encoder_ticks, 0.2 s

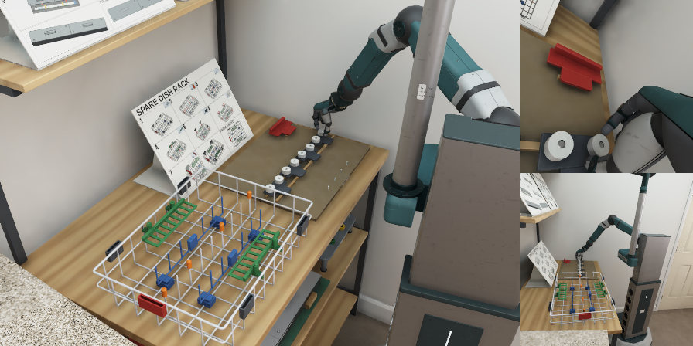R joints -46 59 87 -4 0, 500 482 42, 1 0 -100, 69 73 1, 20, tips 15 23 124, 15 71 125, 6 44 74. Torso joints 751. Base. Camera -1062 164 998, 77 27 -58, 33 -94 0
1522,2725,3039,2004,2045,20,15,23,124,15,71,125,6,44,74,751,0,0,2048

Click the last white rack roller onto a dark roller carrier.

1522,2724,3039,2004,2045,12,15,28,124,15,67,125,6,43,74,752,0,0,2048
